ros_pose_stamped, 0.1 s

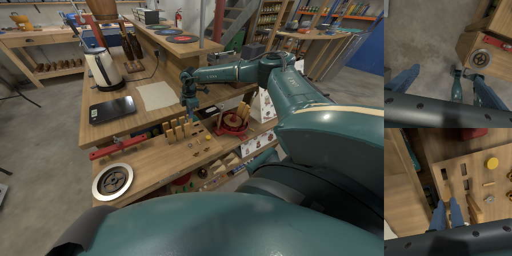R 526 -335 116, 0 0 -100, -99 13 0, 11. L 482 332 408, 0 0 -100, 0 -100 0, 110. Base. Head -35 46. Camera 95 -46 558, 56 -40 -72, -58 -82 0
right_pose: {position: {x: 0.5255, y: -0.3348, z: 0.1158}, orientation: {x: 0.661, y: -0.750, z: -0.001, w: 0.001}}
right_gripper: {position: 0.0107}
left_pose: {position: {x: 0.4824, y: 0.3322, z: 0.4084}, orientation: {x: 1.000, y: 0.001, z: 0.000, w: 0.000}}
left_gripper: {position: 0.1100}
base: {forward: 0.0000, left: 0.0000, turn_left: 0.000}
head: {pan: -0.614, tilt: 0.808}

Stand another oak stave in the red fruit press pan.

right_pose: {position: {x: 0.5251, y: -0.3348, z: 0.1374}, orientation: {x: 0.661, y: -0.750, z: -0.001, w: 0.000}}
right_gripper: {position: 0.0000}
left_pose: {position: {x: 0.4823, y: 0.3323, z: 0.4082}, orientation: {x: 1.000, y: 0.001, z: 0.000, w: 0.000}}
base: {forward: -0.0003, left: -0.0002, turn_left: 0.000}
